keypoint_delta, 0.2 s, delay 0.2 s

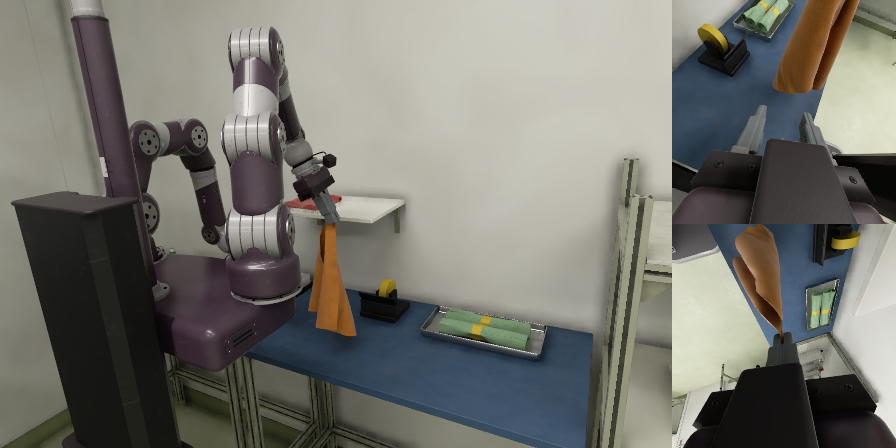R -27 281 1053, 40 91 -5, 51 -18 84, 2. L -187 470 1140, 76 61 -21, -26 0 -96, 49. Base. Camera 1480, -2 27 96, 100 6 0

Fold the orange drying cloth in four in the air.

R500500500502499504497501496 L500500500 B500500500
